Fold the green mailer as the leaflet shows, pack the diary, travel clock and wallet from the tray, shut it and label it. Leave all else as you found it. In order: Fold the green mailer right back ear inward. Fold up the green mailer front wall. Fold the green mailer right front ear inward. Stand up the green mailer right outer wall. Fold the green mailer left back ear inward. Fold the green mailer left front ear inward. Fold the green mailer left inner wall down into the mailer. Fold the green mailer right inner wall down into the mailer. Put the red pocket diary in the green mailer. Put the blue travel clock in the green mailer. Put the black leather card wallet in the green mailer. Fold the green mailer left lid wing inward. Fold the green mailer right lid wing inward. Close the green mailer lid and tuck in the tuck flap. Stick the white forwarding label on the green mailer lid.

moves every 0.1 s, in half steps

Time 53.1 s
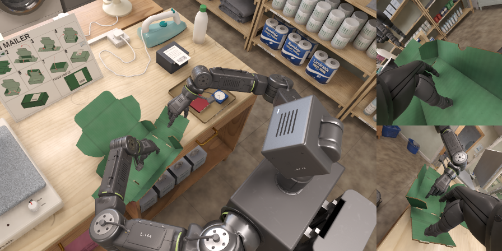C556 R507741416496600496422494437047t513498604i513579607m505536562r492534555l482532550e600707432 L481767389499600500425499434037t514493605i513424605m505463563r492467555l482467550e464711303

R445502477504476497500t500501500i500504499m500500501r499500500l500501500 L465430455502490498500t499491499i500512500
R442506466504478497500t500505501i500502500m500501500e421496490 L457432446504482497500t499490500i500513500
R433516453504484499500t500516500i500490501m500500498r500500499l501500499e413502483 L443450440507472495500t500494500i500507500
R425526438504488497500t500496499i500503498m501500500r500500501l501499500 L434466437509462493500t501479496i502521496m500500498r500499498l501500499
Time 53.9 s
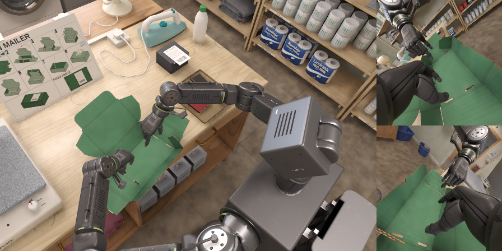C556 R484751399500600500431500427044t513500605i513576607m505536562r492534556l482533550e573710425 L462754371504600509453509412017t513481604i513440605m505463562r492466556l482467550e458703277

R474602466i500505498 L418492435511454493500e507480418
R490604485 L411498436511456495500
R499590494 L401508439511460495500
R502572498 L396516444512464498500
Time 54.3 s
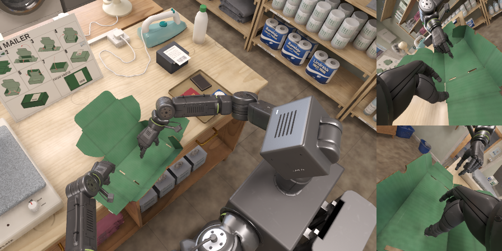C556 R482766396500600500431500428048t513498605i513580605m505536562r492534556l482533550e570717419 L447754361504599516475516405016t513481605i513440606m505463562r492466556l482467550e460701264

R504544501 L400526459510472497500
R504522501 L412532477508478499500
L428540497
R504518502t500501500i500501500 L442544515
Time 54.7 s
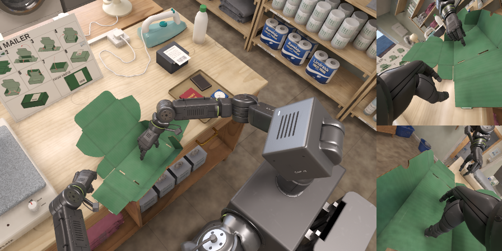C556 R482768396499600500431499428049t512497604i512580605m505536562r492534556l482533550e570718418 L433759357503598521486521403016t513481605i513440606m505463562r492466556l482467550e461703263

L450546526
Rt500502500 L458544529
L471532522
L484518514
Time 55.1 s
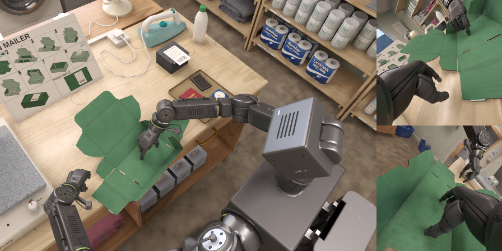C556 R482768396499600500431499428049t513497604i513580605m505536562r492534556l482533550e569719418 L427766361503598521487521403016t513481605i513440606m505463562r492466556l482467550e461708271

hold
Rt500503501i500502500
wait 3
Ri499502499 L500500502
L499500504
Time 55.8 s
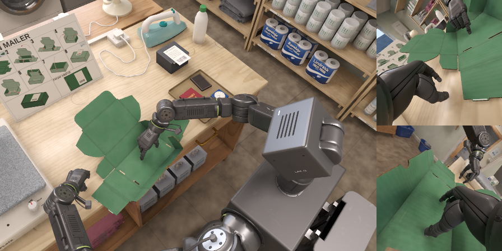C556 R482768396499600500431500428048t513497604i513580605m505536562r492534556l482533550e569718418 L427766361503598520487521403016t513481605i513440606m505463562r492466556l482467550e461709273

L499502504
Rt500503500
hold
Rt500504500
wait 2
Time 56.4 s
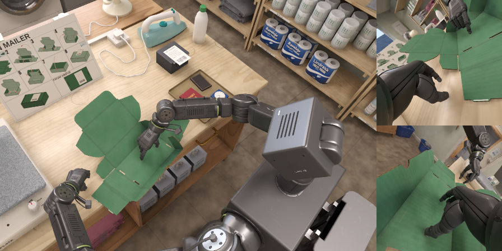C556 R482768396499600500431500427049t513497604i513581605m505536562r492534556l482533550e569718418 L426766362503598520487521403016t513481605i513440606m505463562r492466556l482467550e461709273

L518504520504500499500
L538508537506500499500
L559502544506500499500e502502502
L568490535
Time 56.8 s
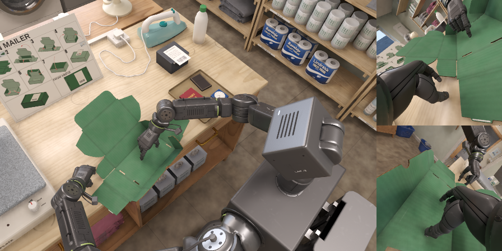C556 R482768396499600500431500427049t513497604i513581605m505536562r492534556l482533550e569718418 L432767367503597523487523404016t513481605i513440606m505463562r492466556l482467550e462710274

L570468521502498500500
Rt499505501i499501500 L573456513
L570450521500496500500
L566458537500492500500
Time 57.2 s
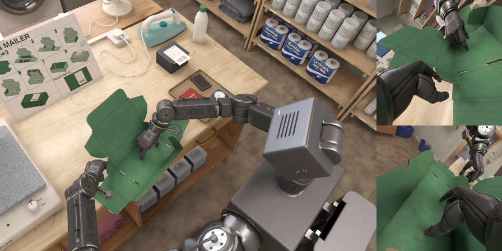C556 R482768396499600500431499427048t512497604i512580605m505536562r492534556l482533550e569718418 L443760370502597523489524403016t513481605i513441606m505463562r492466556l482467550e460706270

L557476558500488500500
Rt500506501 L549496573500486498500
Ri500502500 L534520579498486498500i500498500
Rt501506501 L521538575498486500500
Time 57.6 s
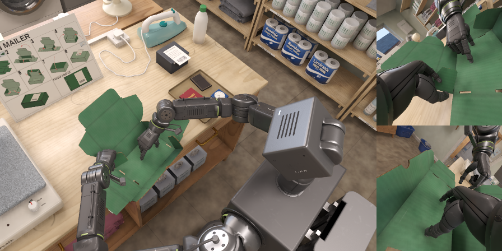C556 R482768396499600500431500428048t512498604i512581605m505536562r492534556l482533550e569718418 L450760380501597523496523403015t513481605i513442605m505463562r492466556l482467550e459705275

L509536554498488500500e503518553
Rt502506501 Li500497500e502510529
hold
hold
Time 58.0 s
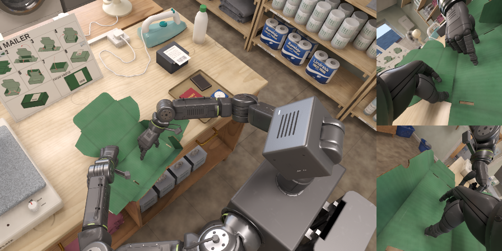C556 R482768396499600500431500427048t513498604i513581605m505536562r492534556l482533550e569718418 L451763385500597523500523403016t513481605i513441605m505463562r492466556l482467550e460708282

Rt502506501i499501500 Li499498500
Rt503506501 Li499498500
hold
L498496500500502500500
L488474484500506500500
Rt503506501i499500499 L478448467502510500500
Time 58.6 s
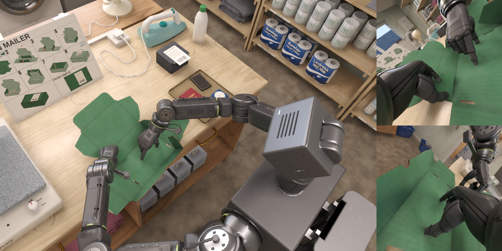C556 R482768396499600500431500427048t513498604i513581606m505536562r492534556l482533550e569718418 L450762384500597523498523403017t513481605i512439605m505463562r492466556l482467550e460707281

L470434448500514500500
L472436436500516500500i500500501
L498446421494518501500
Rt503507501 L530456409492520501500i500502500
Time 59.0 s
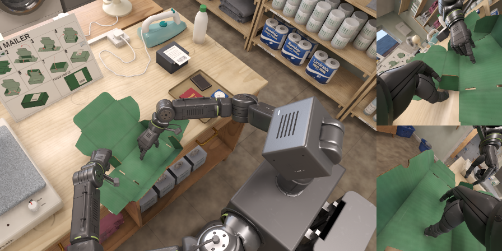C556 R482768396500600500431500427048t513498604i513581605m505536562r492534556l482533550e569718418 L447752374502598522490522403017t513481605i512439606m505463562r492466556l482467550e458702273

L557464401488520500500e507458412
L572472396488518500500e514458407
Rt503508502 L580482395488516500500e520460408
L586494396488514500500e526464411
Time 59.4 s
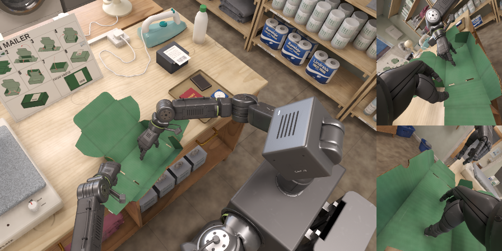C556 R482768396500600501431500427048t513498605i513581605m505536562r492534556l482533550e569718418 L458747357502599516481516403016t513481605i513440605m505463562r492466556l482467550e460695258

Ri500499501 L588506396490512501500e531466413
Rt503508501 L588514398490510501500e535468420
L585522406490510501500e534468426
Rt502504501i500498501 L579528419492508499500
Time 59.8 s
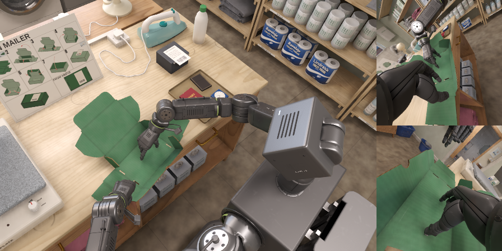C556 R482768396500600501431500427048t513498605i513581606m505536562r492534556l482533550e569718418 L471749341502599511475511404016t513481605i512440605m505463562r492466556l482467550e465690245

Rt500509501i500490501m500500499r500500499l500500499 L563544446494506499500
Rt500516501i501482501m500500497r500500497l500500498 L546556472
Rt501527500i502472499l501500498 L530548490
Rt501530499i502470498m500500497l501500498 L514528500
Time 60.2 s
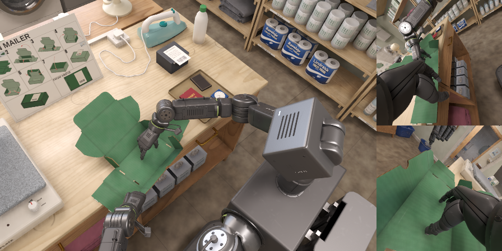C556 R481768396499600500431499428040t513502606i513574606m505537559r492534553l482533548e569718418 L478757336502600509473509404016t513481605i512440605m505463562r492466556l482467550e468690241

Rt501526499i502474498m500500497r500500498l501500498
Rt501516499i501487499r500500498
Rt501506499i500505501m500500497r500500498l500500498
Rt500493499i498519501m500500505r500500502l500500501
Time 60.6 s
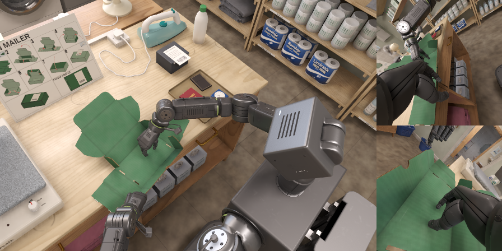C556 R482768396500600501431501428021t513512605i514555605m505537556r492534551l482533546e569718418 L479758336502600509473509404016t513481605i512440605m505463562r492466556l482467550e468690241

Rt500484498i498527499r500499503l500499502
Rt500480498i498534498
Rt500479498i499536497r500500502
Rt500488498i499537495m500500501l500500501
